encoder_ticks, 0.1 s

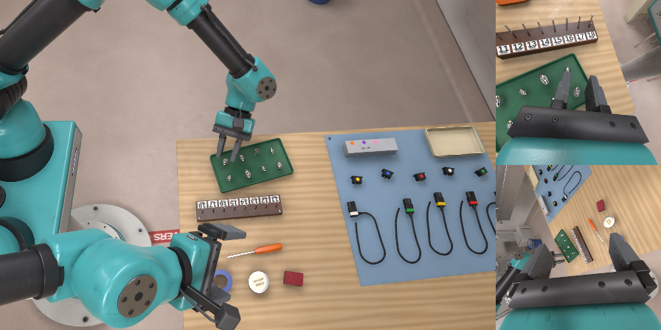R joints -6 3 131 -68 7 -89, 554 -254 304, 70 21 -69, -25 -82 -51, 94. L joints -7 45 93 34 60 58, 581 68 68, -26 -73 -64, -94 34 0, 27. Camera 530 -365 891, 11 43 -89, 99 -7 9
1981,2077,3540,1274,2125,1032,94,1970,2560,3109,2440,2731,2702,27

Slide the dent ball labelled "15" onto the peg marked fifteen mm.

1981,2077,3540,1275,2125,1032,94,1970,2562,3109,2439,2732,2701,27
